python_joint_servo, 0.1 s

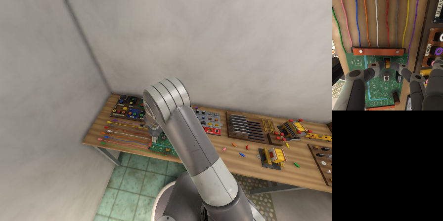R joints -64 50 -7 109 -4 20 42, 356 436 53, 12 3 -99, 97 21 12, 18, tips 0 -21 176, 30 123 159, 0 20 178, -30 125 157. Torso joints 869. Base. Head 26 53. Camera 6 189 930, 53 26 -80, 44 -90 0
arm.servo_j([-1.120, 0.865, -0.120, 1.898, -0.079, 0.345, 0.738])
arm.gripper.move(0.018)
arm.move_thumb(0.000, -0.021, 0.176)
arm.move_index(0.030, 0.123, 0.159)
arm.move_middle(0.000, 0.020, 0.178)
arm.move_ring(-0.030, 0.125, 0.157)
torso.move(0.869)
base.move(0.000, 0.000, 0.000)
head.move(0.457, 0.934)

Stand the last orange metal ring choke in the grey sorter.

arm.gripper.move(0.013)
arm.move_thumb(0.000, -0.018, 0.176)
arm.move_index(0.030, 0.126, 0.157)
arm.move_middle(0.000, 0.015, 0.177)
head.move(0.454, 0.934)
